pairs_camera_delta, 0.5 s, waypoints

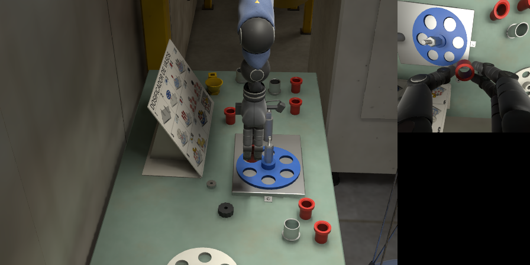R 153 46 1640, 2 81 59, -5 59 -81, 31, tips 0 -27 176, 15 26 177, -15 26 178. Base. Camera 2009, -3 -80 -60

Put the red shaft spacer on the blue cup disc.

position x=+57 y=-63 z=+57 rotation rx=+0.5 ry=-0.7 rz=-1.3 grip=-14 thumb thumb_x=+0 thumb_y=+23 thumb_z=-9 index index_x=+0 index_y=-19 index_z=-6 middle middle_x=+0 middle_y=-19 middle_z=-7
